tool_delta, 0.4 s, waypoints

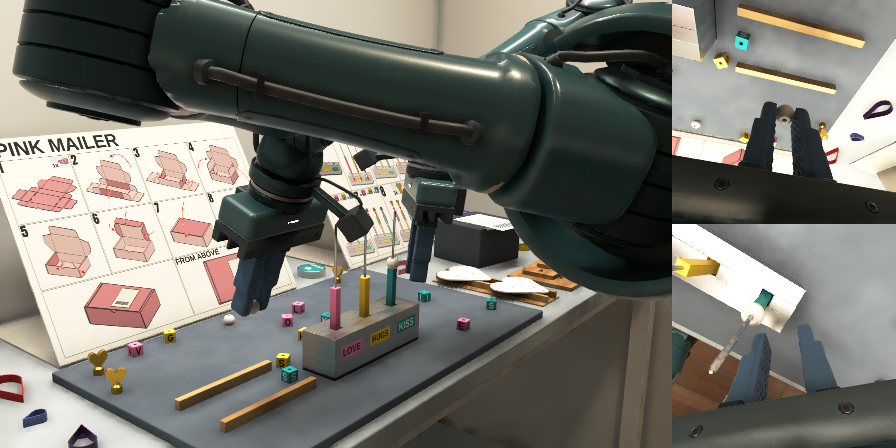R 105 263 910, -12 99 -1, -5 0 100, 25. L -87 246 732, -27 94 22, -63 0 -77, 15. Base. Camera 370, 0 22 98, 100 -1 0

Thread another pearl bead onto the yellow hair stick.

R469512513497495529500 L483439436500500500495 B500500500
